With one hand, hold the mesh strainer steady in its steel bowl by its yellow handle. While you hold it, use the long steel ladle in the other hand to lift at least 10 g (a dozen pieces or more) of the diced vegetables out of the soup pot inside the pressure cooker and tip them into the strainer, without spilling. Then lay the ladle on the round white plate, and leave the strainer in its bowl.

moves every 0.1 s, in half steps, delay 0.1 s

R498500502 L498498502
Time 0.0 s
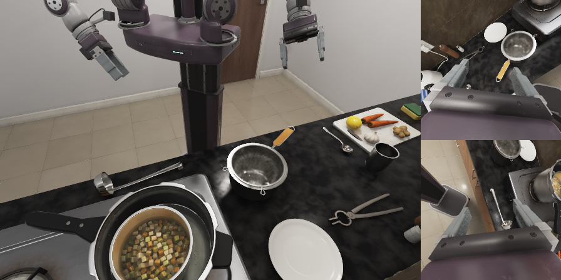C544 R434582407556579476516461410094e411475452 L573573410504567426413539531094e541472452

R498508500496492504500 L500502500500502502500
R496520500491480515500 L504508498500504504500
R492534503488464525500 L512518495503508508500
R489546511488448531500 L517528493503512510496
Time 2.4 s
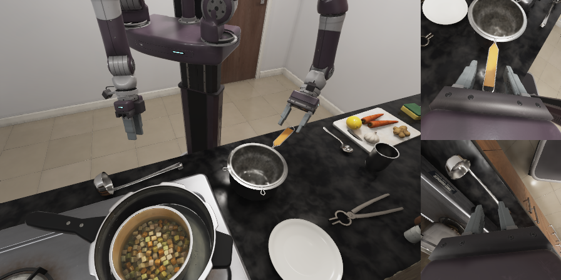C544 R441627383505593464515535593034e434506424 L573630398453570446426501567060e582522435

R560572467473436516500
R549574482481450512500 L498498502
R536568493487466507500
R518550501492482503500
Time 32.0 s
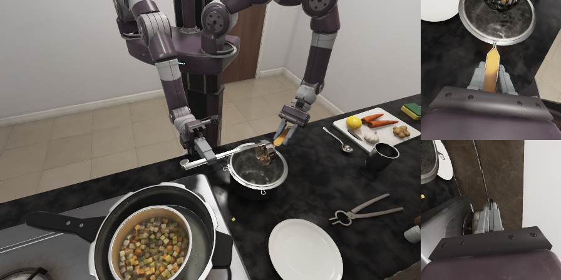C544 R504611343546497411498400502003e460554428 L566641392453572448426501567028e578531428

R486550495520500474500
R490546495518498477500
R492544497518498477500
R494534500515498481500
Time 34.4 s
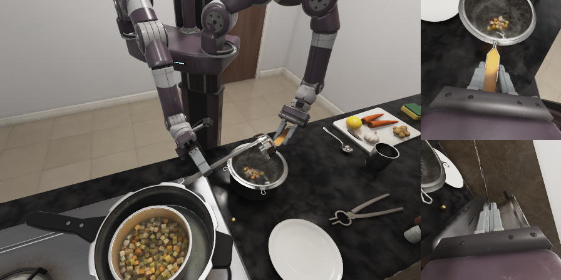C544 R502621341547504412472406480003e457559426 L566641392454572448426501567028e578531428

R498516502500500498500
hold
hold
hold
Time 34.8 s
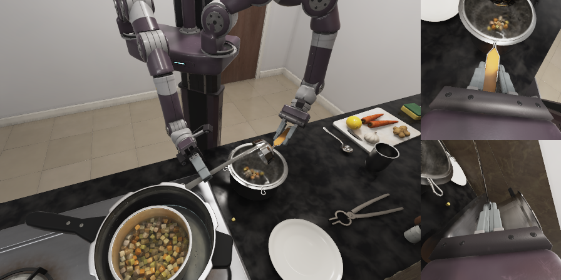C544 R502625341547504412472406481003e457566426 L566641392453572448426501567028e578531428

hold
R496478506492504505500 L498498502500500500522
R493454511485508513500
R491426517476512522500
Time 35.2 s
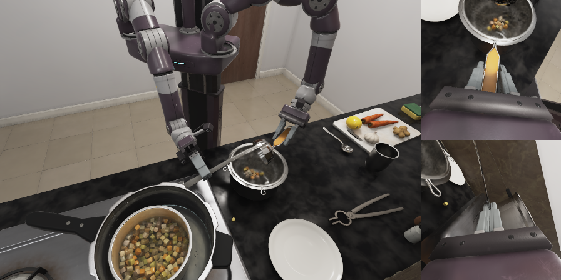C544 R501622341545502411475404485003e457564426 L566641392454572448426501567048e578531428

R492404523466514529500 L498496502
R496396526460516533500 L502488506
R500398530458516533500 L507480511
R502408532456516533500 L511466517
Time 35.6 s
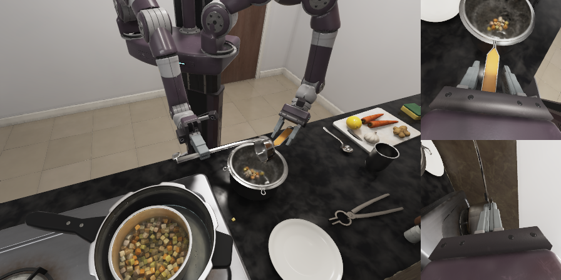C544 R500603346537489408498401510003e460551429 L566639392453572448426501567050e578531428

R502416532457516535500 L516452523500500500503
R496426524457514535500 L520440527
R487436517456514533500 L516430525500502500500
R481444508454514534500 L501418510500514494500
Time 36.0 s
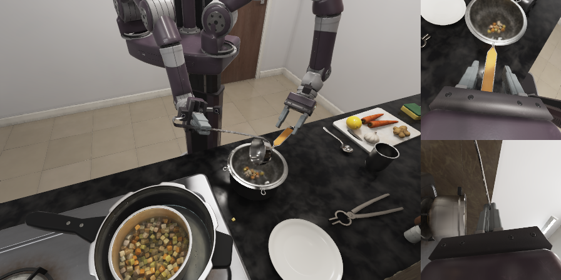C544 R500587352532470410527412539003e463544433 L570629397454572448426501567053e577522433

R476452502455512536500 L481414493501528488500
R474462500457510535500 L462424479503546482500
R476472500459510535500 L452440470502560476500
R484480501459510535500 L449450466502566474500
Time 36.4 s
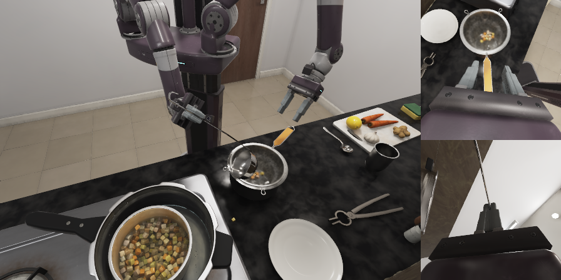C544 R495578353534451420553439559003e459546430 L566612395451578460445508583053e568506431

R493486509457510535500 L451454468502566472500
R508494519459508537500 L452452470502566472500
R520500529459508537500 L453446470502568472500
R535504537459510537500 L453444470502566474500
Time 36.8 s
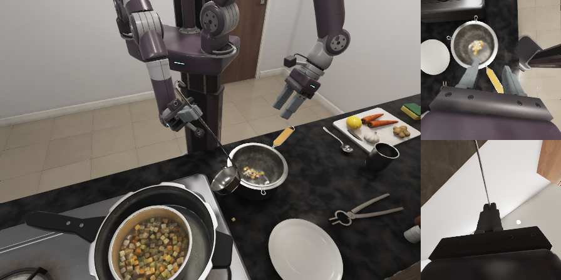C544 R495576355544439434570477567003e454553427 L556602388455588485493513599053e553495422

R548510544459510537500 L455446469500566474500
R556516544459508539500 L457452469500566472500
R557520540459508539500 L457460469502564472500
R557522534461508541500 L457466467502564474500
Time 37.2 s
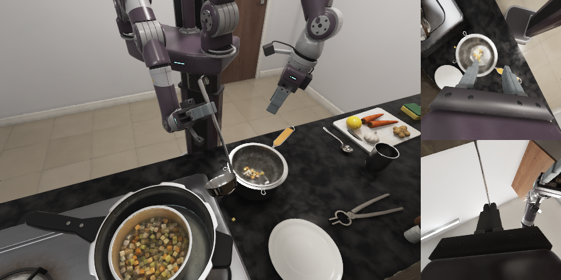C544 R506579363557435449576519562003e455559427 L547592381473596504544508589053e536486418

R558524528461510541500 L459470465502564474500
R558526522461510541500 L459474465500564472500
R559530515461510541500 L459480465500564472500
R557532510461512543500 L461484463500564472500
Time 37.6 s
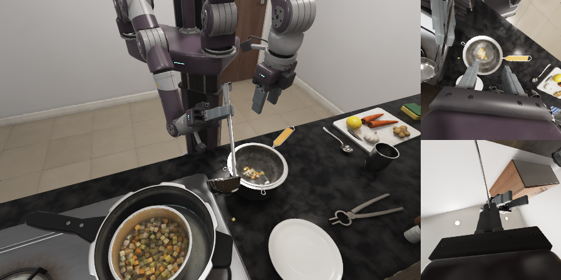C544 R518585367572442462569557544003e457565428 L538586373499599513581494558053e524483416

R556534504463512541500 L461490461502564472500
R548530496469510537500 L459494461502564472500
R538526493474510530500 L459498461500562474500
R524516494484508521500 L459498463500560474500
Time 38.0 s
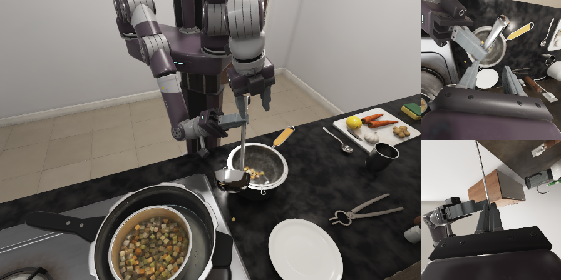C544 R530592367583454469553582520003e458569428 L530585364525596508596474513053e513484413

R514508499491504511500 L463498467500556476500
R506500502496502504500 L470496474500544480500
L479498482499530486500
L489498491
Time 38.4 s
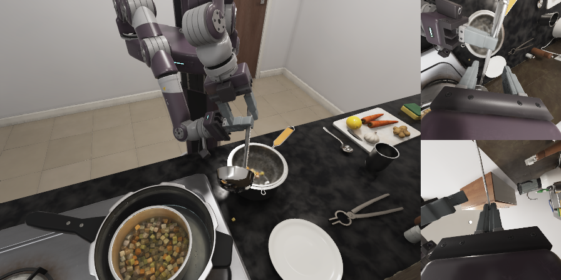C544 R533594366586458469547587514003e459571428 L523585357542591496588458478053e506485411

L498498500500504500500
R498496502498500500500 L500498504
hold
hold
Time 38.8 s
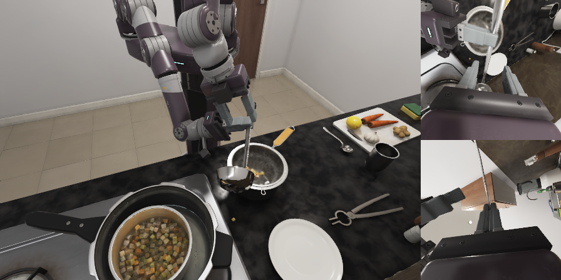C544 R533594366586459469547587514003e459570428 L523585356542590495587458474053e505486410

R498498504498500502500
hold
L498498506
hold
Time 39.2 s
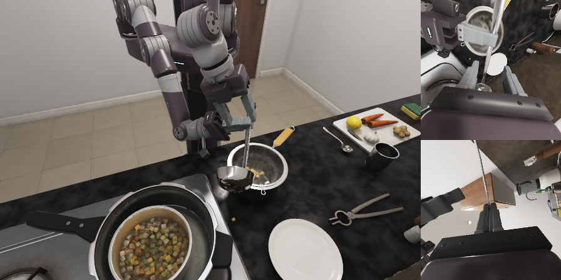C544 R533594366586459469546588514003e459570428 L523585356542590495587458475053e505486410

hold
hold
L502508502
L508520501
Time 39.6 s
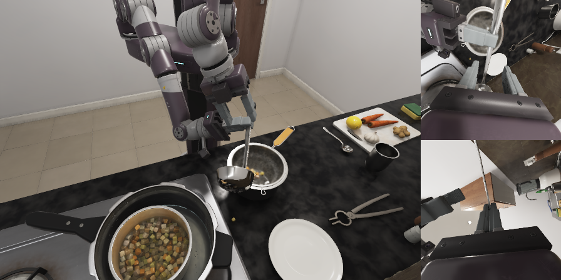C544 R533594366586459469546588514003e459570428 L523585356542590494587458475053e504486411

L512534501
L514544501
L516546501
L514546501
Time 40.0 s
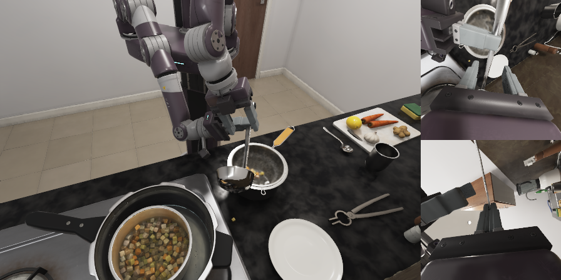C544 R533594366586459469546588514003e459570428 L526594356542590495587458475053e505489406

L512538499
L510530501498502500500
L506516502
L502508504498500500495
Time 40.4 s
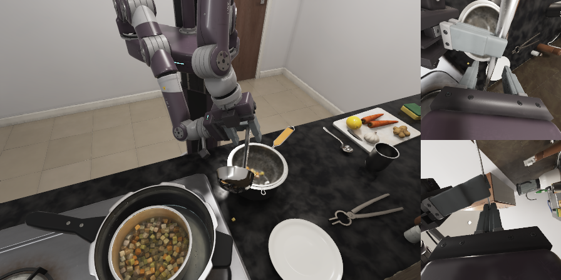C544 R533594366586459469546588514003e459570428 L528602355542590494587458474053e506494401

L500502504
L498498504500500500495
hold
L498498502500500500495
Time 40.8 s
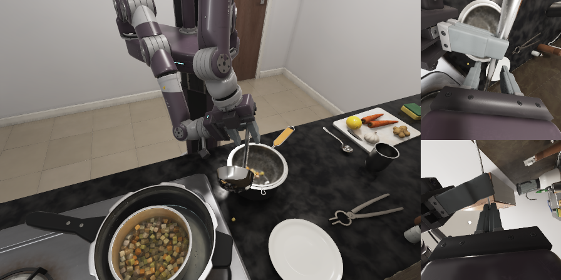C544 R533594366586459469546588514003e459570428 L529603355542591494587458475044e507494401

hold
L500498504500500500495
hold
L498498504498500500495
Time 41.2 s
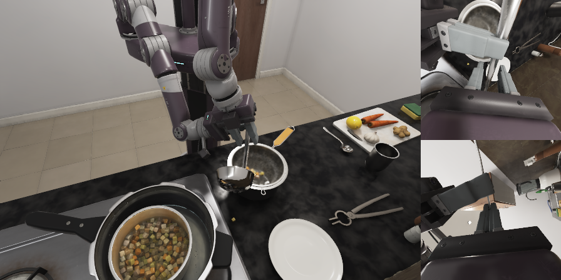C544 R533594366586459469546588514003e459570428 L529603355542591494587458475034e507495401

L498498502
L498496502500500500495
hold
L500498504500500500495
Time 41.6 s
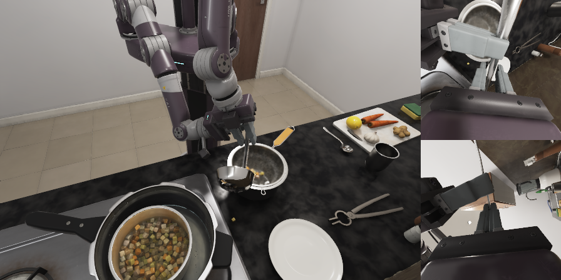C544 R533594366586459469546588514003e459570428 L529603355542591494587458475024e507494401

hold
L498498502500500500495
hold
L498498502500500498495
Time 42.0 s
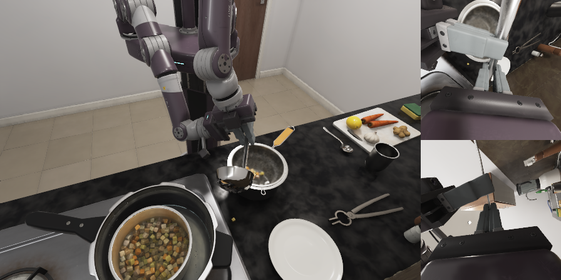C544 R532594366586459469546588514003e459570428 L529603355542591494587458475014e507495401

hold
L498498502498500500500
hold
hold
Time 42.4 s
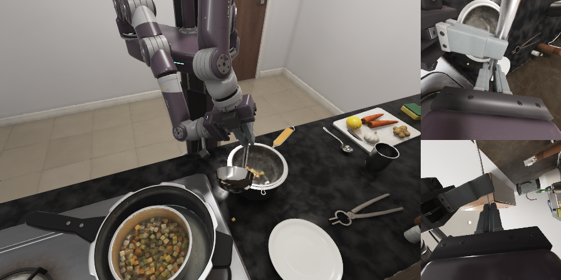C544 R532594366586459469546588513003e459570428 L529603355542590494587458474014e507495401

hold
hold
hold
hold
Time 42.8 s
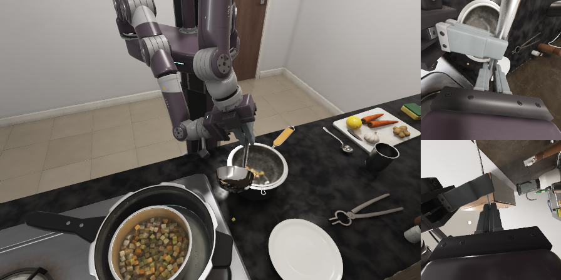C544 R532594366586459469546588513003e459570428 L529603355542590494587458474014e507495401

hold
hold
hold
R500496504500500500527
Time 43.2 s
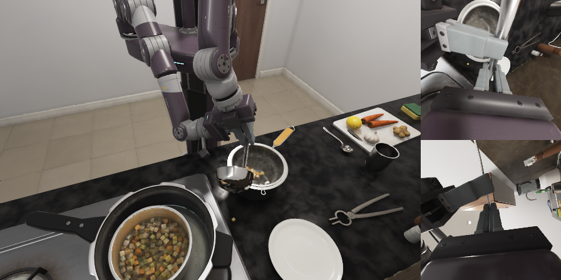C544 R532594366586459469546588513003e459570428 L529603355542590494587458474014e507495401

hold
hold
R498498504 L498496504
hold
